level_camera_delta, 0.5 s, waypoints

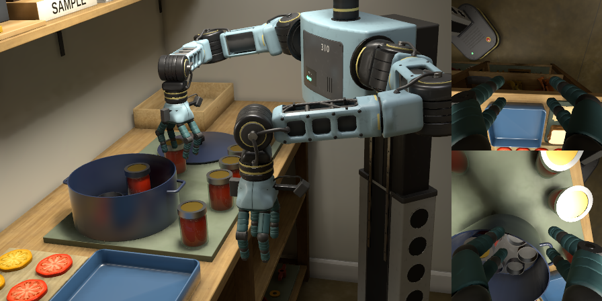R -159 592 1526, -2 100 -1, 76 1 -65, 61, tips 19 -39 131, 19 39 131, -19 38 131, -19 -38 131. L 27 568 975, 0 100 0, -27 0 -96, 64, tips 19 40 131, 19 -40 131, -19 -40 131, -19 40 131. Base. Camera 777, -2 37 93, 100 6 0

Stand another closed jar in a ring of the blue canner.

R600520474501500498500t500500500i500500500m500501500r500500500 L500500500500500500499t500500500i500500500m500500500r500500500 B500500500
